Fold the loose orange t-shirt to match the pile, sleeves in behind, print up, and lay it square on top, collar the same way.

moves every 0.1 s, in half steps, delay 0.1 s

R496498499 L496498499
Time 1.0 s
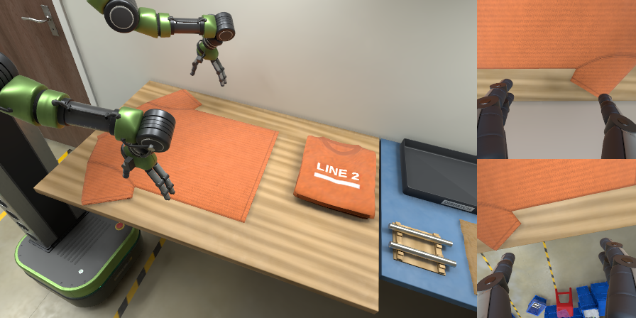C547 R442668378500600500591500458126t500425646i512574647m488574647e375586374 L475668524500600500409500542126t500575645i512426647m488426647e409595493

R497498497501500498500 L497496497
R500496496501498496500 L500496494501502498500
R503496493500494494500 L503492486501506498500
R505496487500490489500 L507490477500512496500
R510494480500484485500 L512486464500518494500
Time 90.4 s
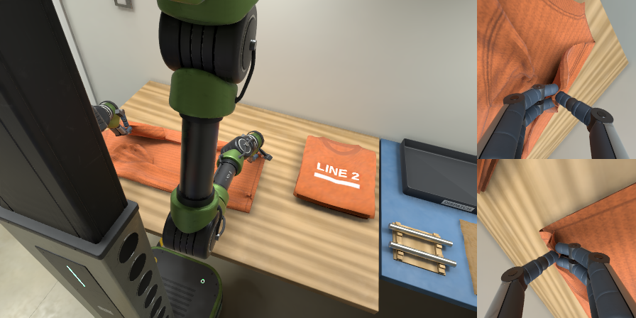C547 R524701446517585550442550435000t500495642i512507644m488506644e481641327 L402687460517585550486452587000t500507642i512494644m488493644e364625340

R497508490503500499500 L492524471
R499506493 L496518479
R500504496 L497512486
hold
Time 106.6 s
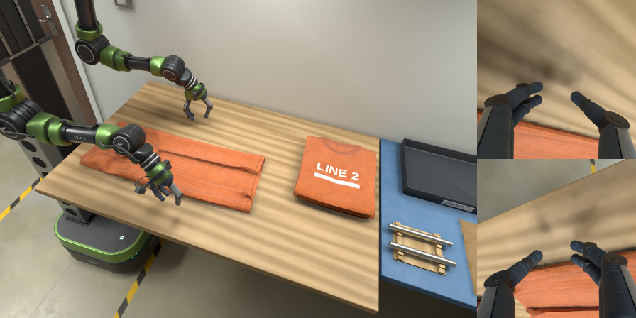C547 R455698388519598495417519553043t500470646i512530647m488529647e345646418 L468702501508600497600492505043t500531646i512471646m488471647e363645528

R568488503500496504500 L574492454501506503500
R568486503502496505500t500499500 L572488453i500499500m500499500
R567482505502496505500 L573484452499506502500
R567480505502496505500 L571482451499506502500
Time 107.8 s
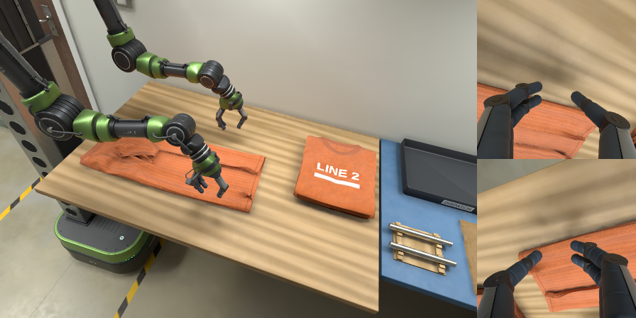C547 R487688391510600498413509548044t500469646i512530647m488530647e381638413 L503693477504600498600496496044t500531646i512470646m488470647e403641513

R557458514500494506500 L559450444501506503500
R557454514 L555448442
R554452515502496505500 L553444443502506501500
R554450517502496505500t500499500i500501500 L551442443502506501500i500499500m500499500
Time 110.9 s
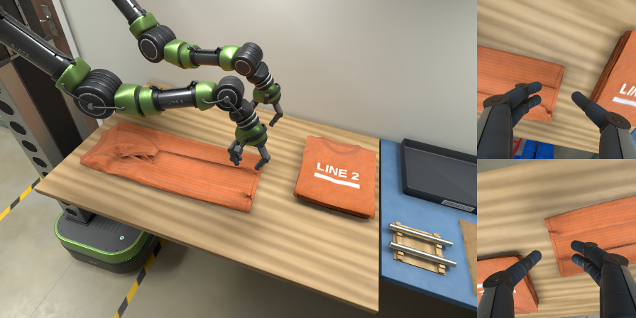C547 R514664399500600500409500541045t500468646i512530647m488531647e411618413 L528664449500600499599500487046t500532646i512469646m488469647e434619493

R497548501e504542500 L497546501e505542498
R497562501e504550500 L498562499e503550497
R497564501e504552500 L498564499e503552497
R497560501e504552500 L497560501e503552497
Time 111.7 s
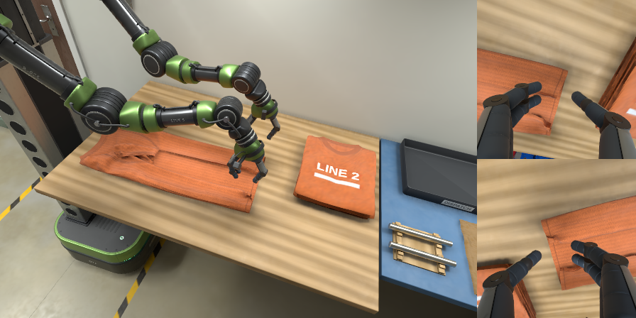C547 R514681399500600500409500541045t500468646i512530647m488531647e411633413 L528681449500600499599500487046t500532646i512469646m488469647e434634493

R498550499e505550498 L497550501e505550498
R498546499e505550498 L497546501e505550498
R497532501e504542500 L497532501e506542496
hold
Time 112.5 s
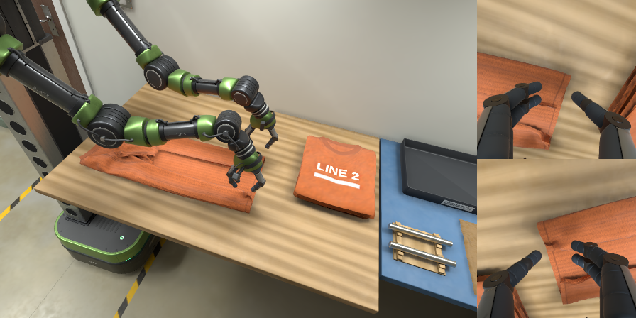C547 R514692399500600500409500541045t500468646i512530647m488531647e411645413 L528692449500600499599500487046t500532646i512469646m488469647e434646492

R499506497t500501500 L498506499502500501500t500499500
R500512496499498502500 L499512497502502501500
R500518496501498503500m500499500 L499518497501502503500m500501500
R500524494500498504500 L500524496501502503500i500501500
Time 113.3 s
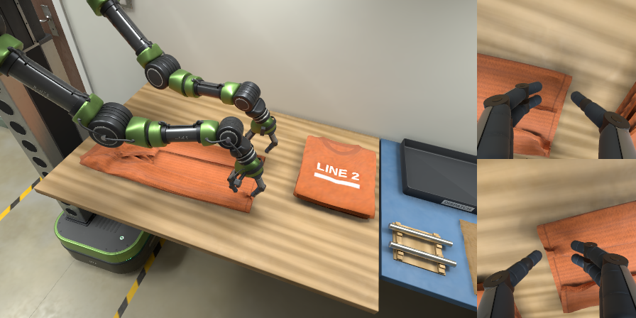C547 R514697398497600500408497539044t500469646i512530647m488530647e413643412 L528697448497600501599503485044t500531646i512470646m488470647e436644491

R502536490503496503500 L500536494t500499500
R502536490501496503500 L500536494500504504500i500501500
R502536490500496504500t500501500i500499500m500499500 L500536494502504505500i500501500m500501500
R501532492500498504500 L502532494
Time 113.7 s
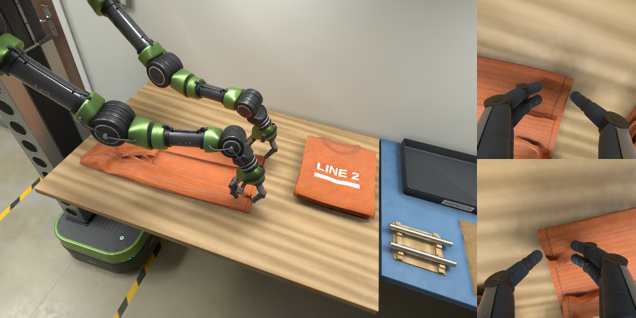C547 R515703396494600502407494537043t500470646i512530647m488529647e415640411 L529703447494600502598506483043t500530646i512470646m488471647e438642490

R501526492500498504500 L500526496501502503500t500499500
R500520496501498503500 L499520497i500501500
R499512497 L498512499
hold
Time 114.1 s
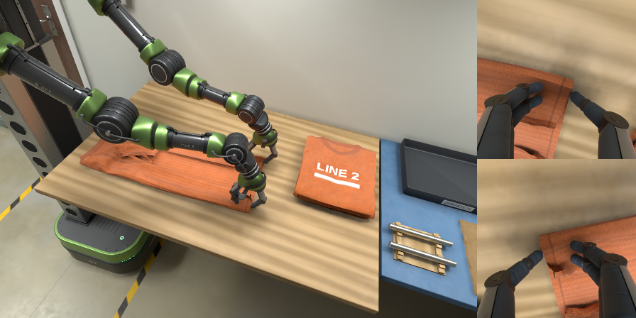C547 R516708395492600502407492536041t500470646i512529647m488529647e419636410 L530708446492600503598508482041t500529646i512471646m488471647e441638489

hold
Ri500499500 L497498501500500500500
hold
Ri500499500
Ri500499499
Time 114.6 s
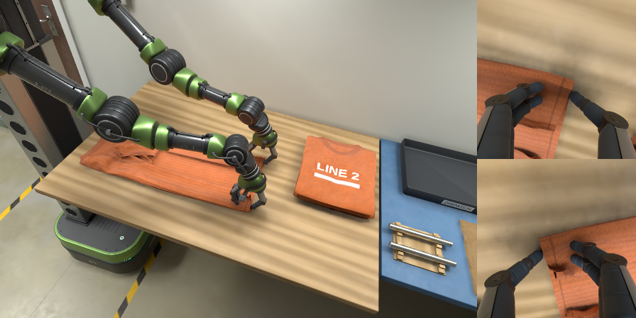C547 R516709394492600502407491535041t500470646i512529647m488529647e419636409 L530709446492600503598508482041t500529646i512471646m488471647e441638488

L497498501
R496500500 L497500501
R496502500 L497504501
R496504500
R496504500 L496506500
R497504501
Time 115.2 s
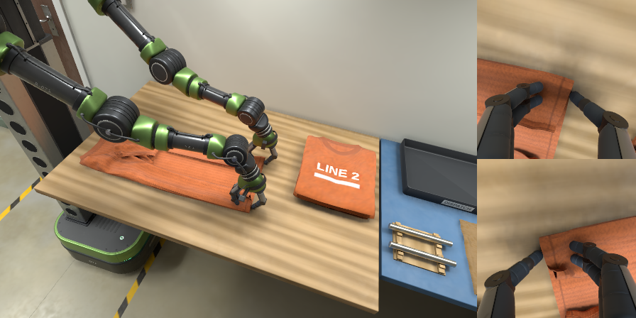C547 R516710394492600502407492535041t500470646i512528646m488529647e419636409 L530710446492600503598508482041t500529645i512471646m488471647e441637488

hold
Ri500500501 Lt500501500m500501500
R496504500
hold
R496504500t500501500m500499499
Rt500504499i500497499m500496499 L495504502t500496499i500503499m500504499
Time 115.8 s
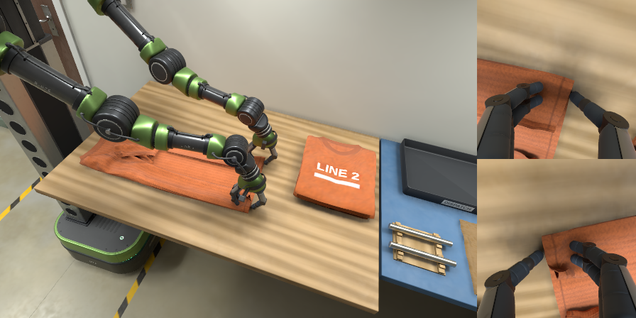C547 R516710394492600502407492535040t500471646i512528647m488528647e419635409 L530710446493600503598508482041t500529645i512471646m488472647e441637488

R493504501t500508498i500494499m500494499 L493504501t500490498i500507499m500508498
Rt500512497i500491498m500490498 Lt500483495i500512497m500513497
R490502503t500517494i500486496m500486496 L492502503t500480493i500516496m500517496
Rt500518493i500484495m500484495 L492502503t500485495i500514497
R492500503t500512496i500489497m500489497 L492502503t500493498
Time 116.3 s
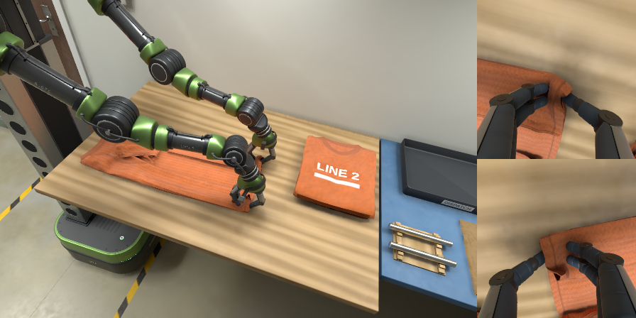C547 R515710394492600502407492535020t500483642i512520645m488520645e419636409 L529710446492600503598508482015t500514641i512482644m488482644e441638488

R492500503t500503501i500495500m500495500 Lt500500502i500504500m500504500
R492502503t500498503i500500502m500499502 L493502501t500502503i500501501m500501501
R492504503t500496503i500502502m500501502 L492502503t500504503i500499502m500499502
Rt500496503i500502502m500502502 L490504503t500506503i500496502m500496502
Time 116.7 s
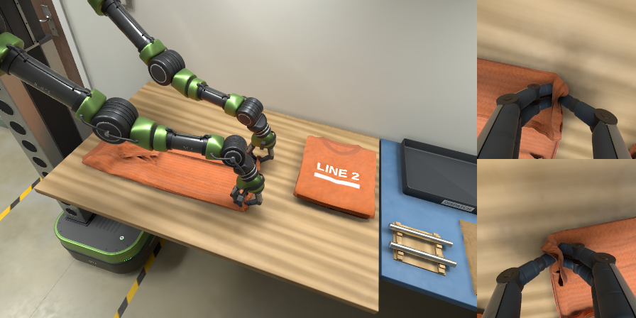C547 R515710395492600502407492535002t500492640i512511643m488511643e418637410 L528710446492600503598508482005t500510641i512488643m488488644e440639489

R492504503t500496503i500503502m500503502 Lt500508504i500494503m500494503
Rt500493503i500506503m500506503 Lt500505502i500495502m500495502
R490504503t500493503i500506503m500507503 L490504503t500499500i500498501m500498501
Rt500495502m500505502 Lt500495498i500502500m500503500
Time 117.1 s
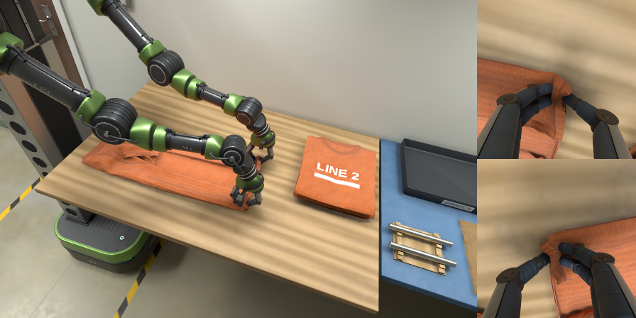C547 R514710395492600502407492535007t500487644i512512644m488512644e417638410 L528710446492600503598508482014t500516645i512486645m488486645e440640489

R490506503t500501500i500501501m500500501 L490506503t500490496i500506498m500506498
Rt500506498i500497499m500496499 Lt500485494i500510497m500510497
R490506503t500512495i500492497m500492497 L492504503t500485493i500511496m500511496
R490506503t500517492i500488495m500488495 L493504501t500487494i500511496m500511496
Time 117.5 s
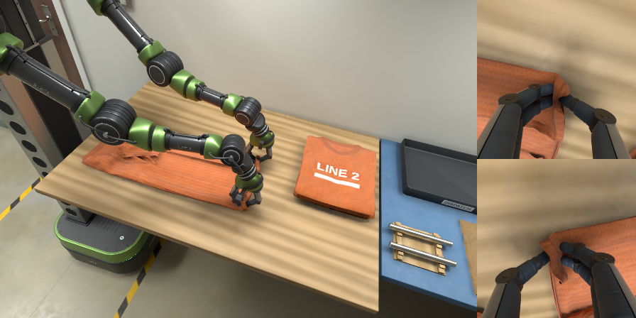C547 R514710395492600502407492535009t500487644i512513645m488512645e416639410 L527710446492600503598508482003t500509642i512489644m488490644e439641489

R491504501t500515492i500488495m500488495 L493504501t500486493i500512496m500512496
R493502501i500489496m500488496 L493504501
R493502501t500513493 L490504503
R493502501 Lm500512495
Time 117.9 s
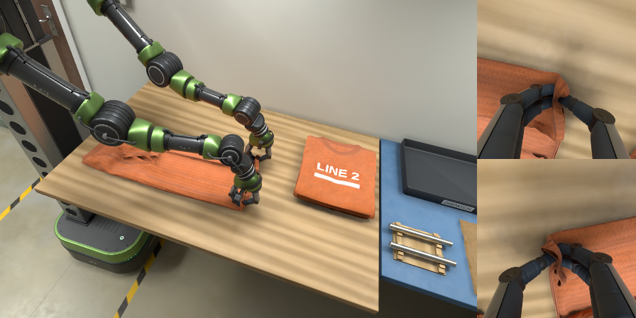C547 R513711396492600502407492535000t500493641i512508643m488509644e416640410 L526710446492600503598508482001t500509642i512491644m488491644e438642490

R490504503t500514493i500490496 L490506503t500485492
Rm500488495
Ri500490496 L492504503
hold
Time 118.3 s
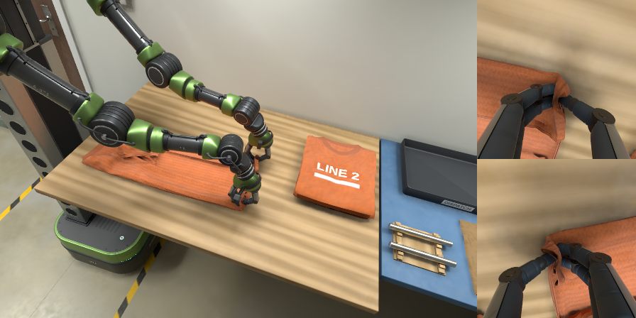C547 R512710396492600502407492535000t500492642i512508643m488509644e415641410 L526710447492600503598508482001t500509642i512491644m488491644e437643490

L493506501i500512495
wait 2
R493502501 L493504501
R493500501 L492500503499502502500
R490492503 L490492504
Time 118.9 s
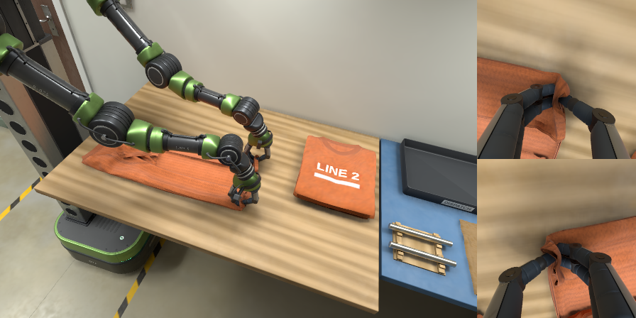C547 R512710396492600502407492535000t500492642i512507643m488509644e414641410 L526710447492600503598508482001t500509642i512491644m488491644e437643490

R488484504 L487484506
R483474504 L483474504498500499500
R479464504499500497500i500490496 L481464505499500497500
R476458506500500496500 L476460506500500496500
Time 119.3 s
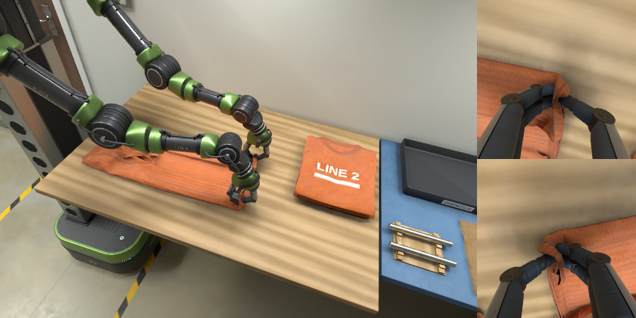C547 R511709396492600502407492535000t500494641i512507643m488508644e412644411 L524709447492600502598509481001t500509642i512491644m488491644e435645491

R475454507500500496500t500513494 L475456507500500496500
R474456507500500496500 L474456507500500496500
R473456509498500495500m500489495 L474456507498500495500
R473456509498500495500t500514493i500489495m500488495 L471456508498500495500
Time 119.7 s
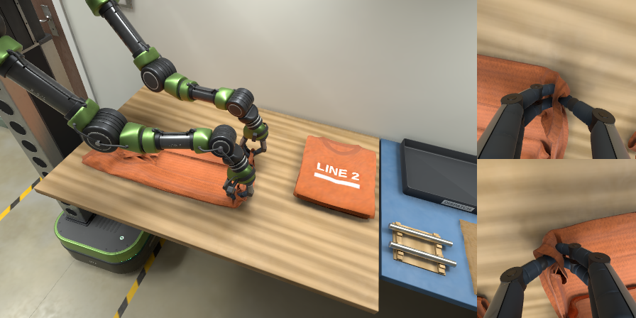C547 R507702397494600502407494535000t500494641i512507644m488508644e407649411 L521702448494600502598506481001t500509642i512491644m488491644e431649493

R471456508498500495500 L470456510498500495500
R469454507498500495500 L470456510498500495500
R468456509498500495500 L470456510498500495500
R468456509498500495500m500487495 L470456510499500493500
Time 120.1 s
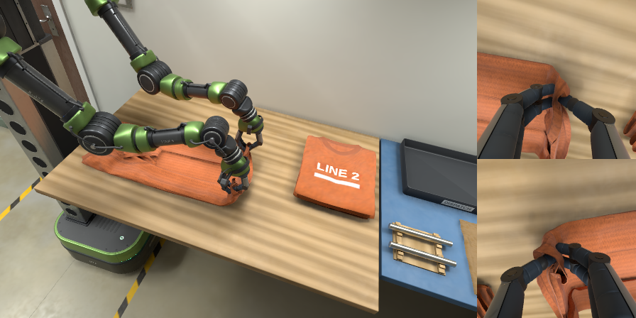C547 R503695398497600500406497535000t500494642i512507644m488508644e402653412 L516695449497600501598503481001t500509642i512491644m488491644e426654495

R468458509499500493500 L468456509
R468456509 L468456511500500494500
R466458510499500493500i500488495 L466456510499500493500
R466456510499500493500 L466458510499500493500
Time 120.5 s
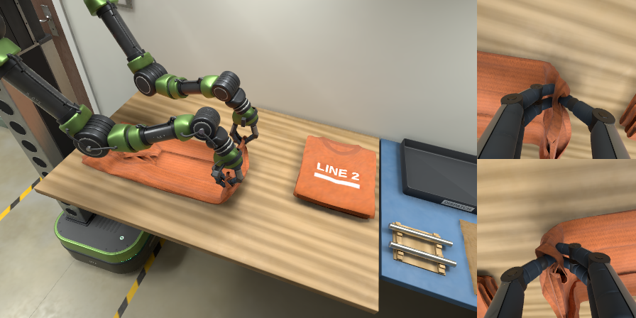C547 R498689400501600499406501535000t500494642i512507644m488507645e398656413 L512688451501600500598499481001t500509642i512491644m488491644e422657496

R465458512499500493500t500515492 L466458510499500493500
R463456511499500493500 L463458511499500493500
R463458511499500493500 L463456511499500493500
R461458510497500492500 L461458510497500492500
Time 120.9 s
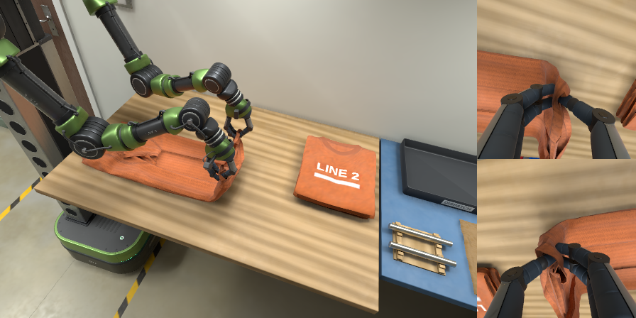C547 R493682401505600499407505535000t500494642i512507644m488507645e393659414 L507682452505600499598495481001t500509642i512491644m488491644e418660498

R461458510497500492500 L461458512497500492500
R459458512497500492500 L461458512497500492500
R459458512497500492500 L458458513499498493500
R456458513497500492500 L458458513497498490500
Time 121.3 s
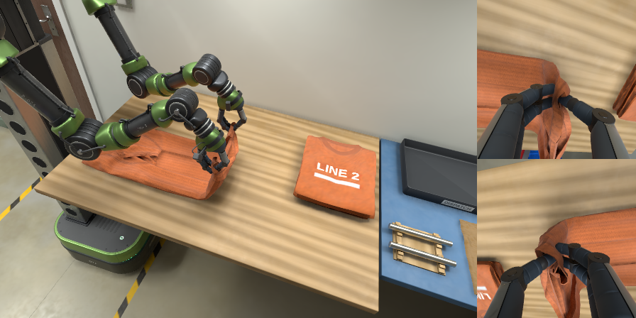C547 R487675403510599497407510535000t500494642i512507644m488507645e389662415 L501675454509600497598490481001t500509642i512491644m488491644e414662500

R456458513497500490500 L456458513497500490500
R455458515497500490500 L456458513497500490500
R455458515497500490500 L454458514497500490500
R454460514497500490500 L454460514497500490500
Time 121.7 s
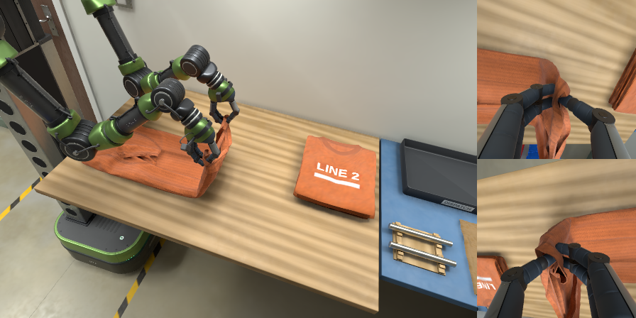C547 R481668405515599496408516535000t500494642i512506644m488507645e384664416 L494669456515599496597485481001t500509642i512491644m488491644e409664501

R456462513497500490500 L456462513497500490500
R459468512499500493500 L461466512497500492500
R466472510499500493500 L466470510499500493500
R475480507 L475478507
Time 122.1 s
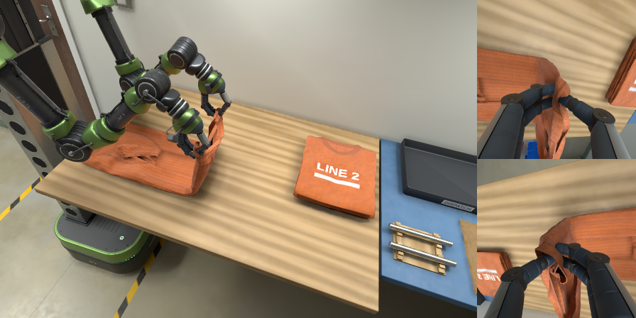C547 R474662407520598494409521535000t500494642i512506644m488507645e380666417 L488663457520598494596479482001t500509642i512491644m488491644e405666503

R483486506 L483486504500500496500
R490490503499500497500 L490492503
hold
L495498502500500500500
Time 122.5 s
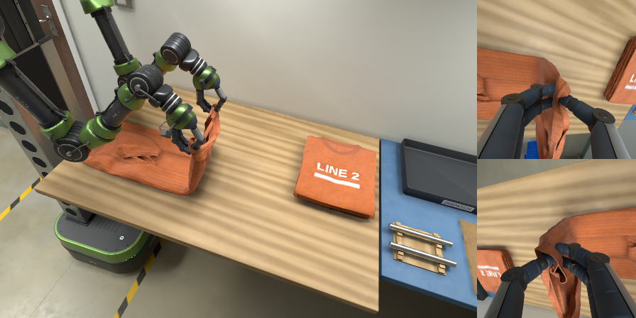C547 R471660408522597494409523535000t500494642i512506644m488507645e378667418 L485660458523597494595477482001t500509642i512491644m488491644e403667504

L497498501
L497498501
hold
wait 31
B498500500
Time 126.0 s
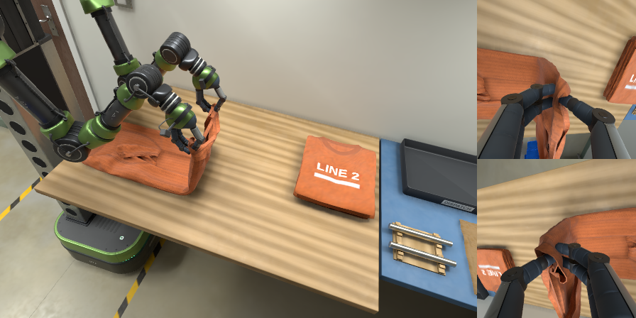C547 R471660408523597493409524534000t500494642i512506644m488507645e378667418 L484660458523597494596477482001t500509642i512491644m488491644e403667504

B490499500
B478499500
B466500500
B455500500
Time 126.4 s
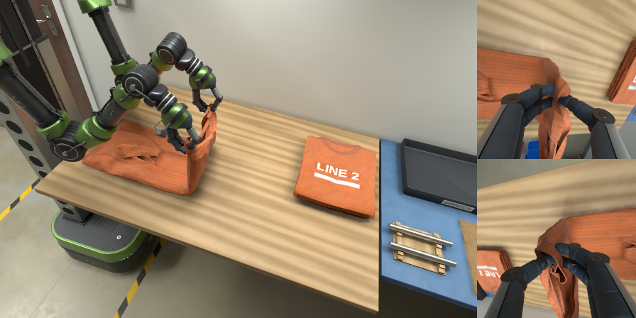C547 R466660409522597494409523535000t500494642i512506644m488507645e373667419 L479660460522597494596477482001t500509642i512491644m488491644e399667505

B446499500
B440499500
B438499500
B438499500
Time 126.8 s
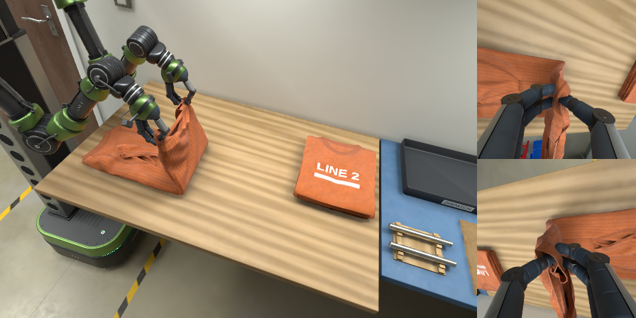C547 R441659416523597493409524534000t500494642i512506644m488507645e351667425 L454659467523597494595477482000t500509642i512491644m488491644e377667511

B441500500
B447500500
B455499500
B464499500
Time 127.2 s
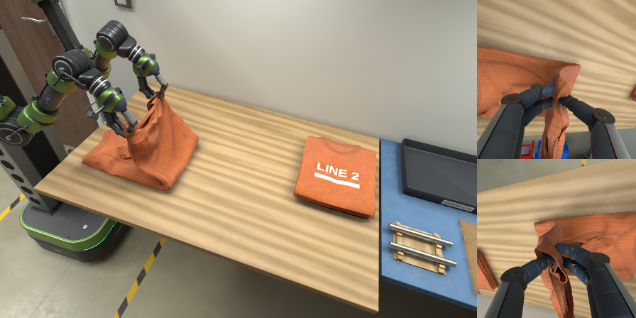C547 R417659423523597493409524534000t500494642i512506644m488507645e326667433 L430659474523597494595476482000t500509642i512491644m488491644e352667518

B475500500
B488500500
hold
hold
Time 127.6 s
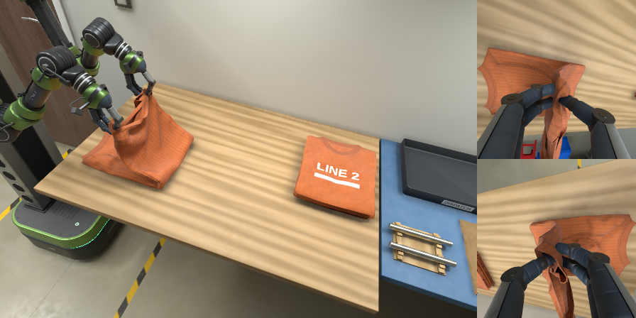C547 R408659426523597493409524534000t500494642i512506644m488507645e315667436 L421659477523597494595476482000t500509642i512491644m488491644e341667522

hold
hold
hold
hold
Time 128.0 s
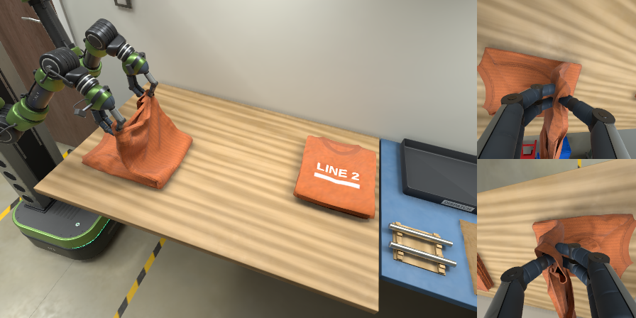C547 R409660425523597494409524534000t500494642i512506644m488507645e316667436 L423660476522597494596477482000t500509642i512491644m488491644e341667522

hold
hold
hold
hold
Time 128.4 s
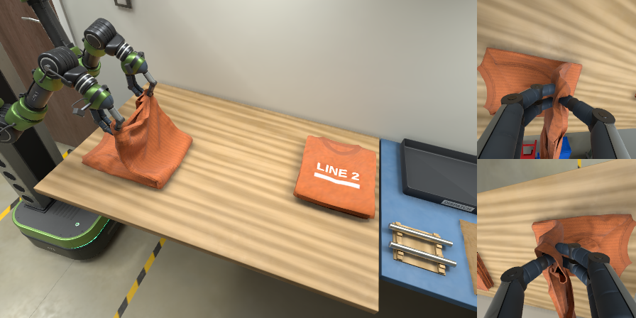C547 R409660426523597493409524534000t500494642i512506644m488507645e315667436 L422660476523597494596477482000t500509642i512491644m488491644e341667522

hold
R493500501 L495500502499500497500
R490502503499502497500 L490502503
R485506505500502496500 L484506507498500495500
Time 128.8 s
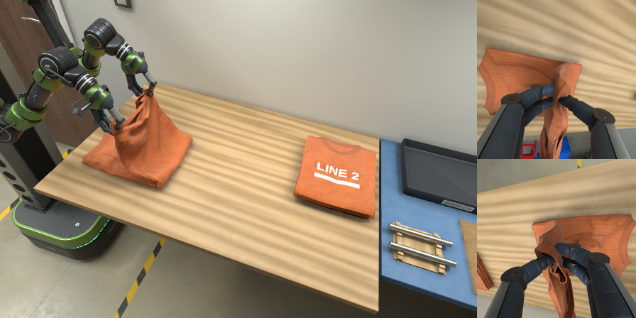C547 R408660426523597493409524534000t500494642i512506644m488507645e315667436 L422660477523597493595476482000t500509642i512491644m488491644e341667522

R477510508498500495500 L477510508498500495500
R468514511499500493500 L470514512499500493500
R463518513497500492500 L463518513499500493500
R458522513497500492500 L460522514499500493500
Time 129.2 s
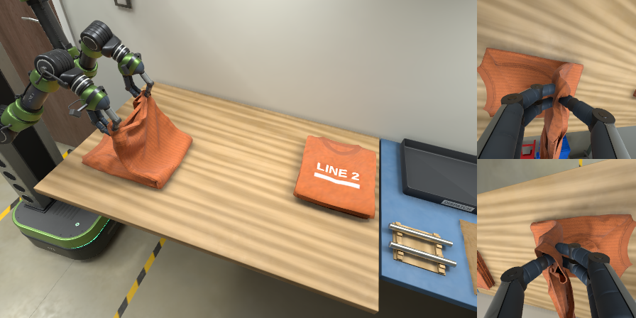C547 R405662427526596493410527535000t500494642i512506644m488507645e311669436 L419662478526596493595473482000t500509642i512491644m488491644e337669524

R458524513497500492500 L460524514497500490500
R458526513499500493500 L460526514497500490500
R459528512499500491500 L460528514497500490500
R459528512499500491500 L461528512497500492500
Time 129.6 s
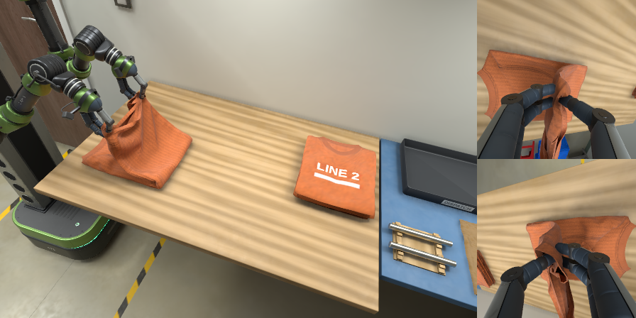C547 R399666429530595491411531534000t500494642i512506644m488507645e300671437 L413666480531595491593468482000t500509642i512491644m488491644e328671530

R461530512497500490500 L461530512497500492500
R461530512497500492500 L463530513497500492500
R463530513497500492500 L463530513497500492500
R463532513497500492500 L463532513499500491500
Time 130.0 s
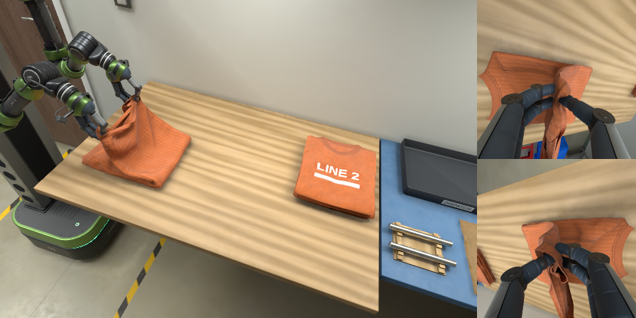C547 R393671431535593490413536534000t500494642i512506644m488507645e288673436 L407671482535593490592464483000t500509642i512491644m488491644e319673537

R463532511497500490500 L463532513499500491500
R463534511497500490500 L464532514497500490500
R463534511497500490500 L465534512497500492500
R463536511497500492500 L465536512497500492500
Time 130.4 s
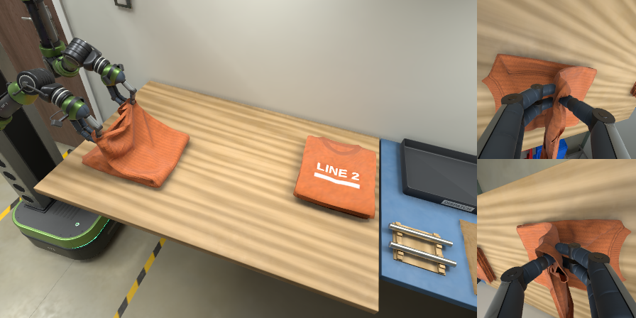C547 R387676432539591489415541533000t500494642i512506644m488507645e276673435 L401676484539591489590459483000t500509642i512491644m488491644e311673545

R465538512499500493500 L465538512497500492500
R466538510499500491500 L465540512497500490500
R468540509497500490500 L468540511497500490500
R468540511497500490500 L466540510499500491500
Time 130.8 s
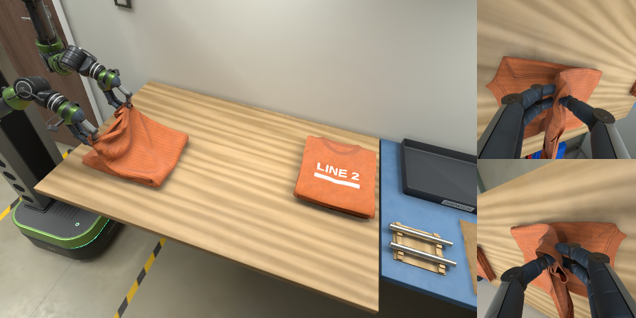C547 R382682434543589488417545533000t500494642i512506644m488507645e266672433 L396682485543589487588455484000t500509642i512492644m488491644e303672554

R468542511497500492500 L468542511499500493500
R468544509497500492500 L468542509497500492500
R468544509497500490500 L470544510497500492500
R471540508 L473540509497502492500
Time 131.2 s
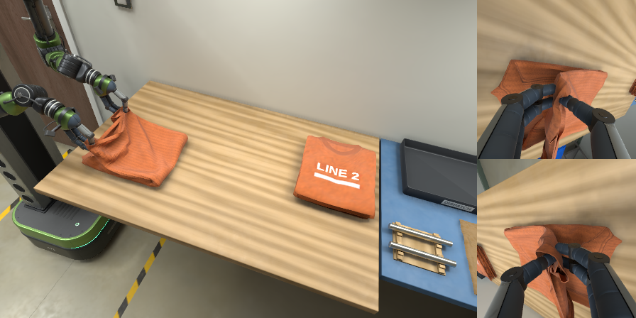C547 R377689435547587486419549532000t500494642i512506644m488507645e256669430 L391689487547587487586451485000t500509642i512492644m488491644e298670562

R475536507499498493500 L475536507499502493500
R483526506 L481528505
R488518504 L487520506500500496500
R493510501
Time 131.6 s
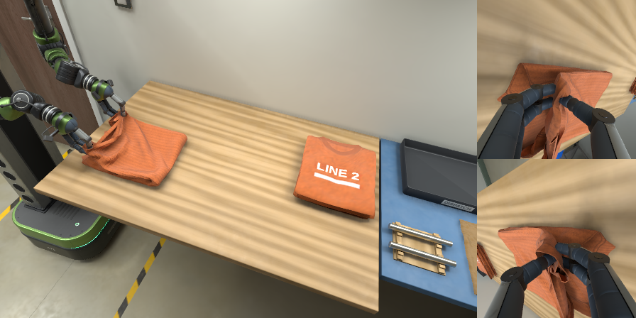C547 R374694436550585486421552531000t500494642i512506644m488507645e250667427 L388694488550585485584448485000t500509642i512492644m488491644e296667568

L497504501
hold
hold
hold
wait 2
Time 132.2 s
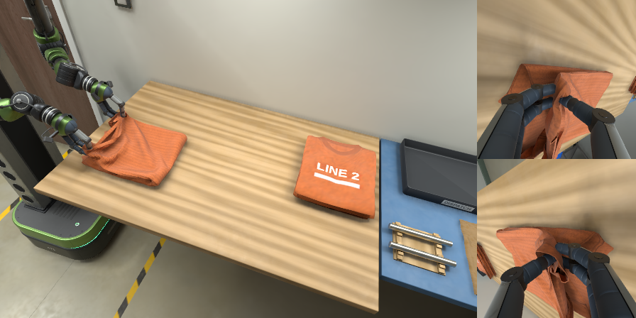C547 R373695437551585486421552531000t500494642i512506644m488507645e249666426 L388695488551585485583447485000t500509642i512492644m488491644e295667569

R502500501 L500500500
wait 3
L499500502
hold
hold
R497502501 L499502502
R496504500 L497506501
